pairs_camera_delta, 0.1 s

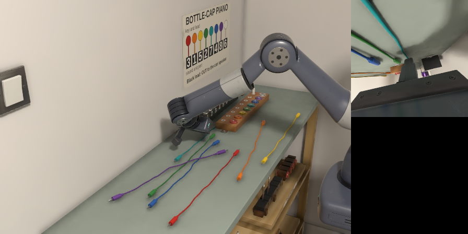R 100 50 1453, 38 31 87, -88 -17 45, 0. Base. Camera 1467, -2 -92 -40

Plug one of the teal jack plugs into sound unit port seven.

position x=-19 y=+15 z=-32 rotation rx=-0.1 ry=+0.1 rz=+0.0 | base forward=+0 left=+0 turn_left=+0.0
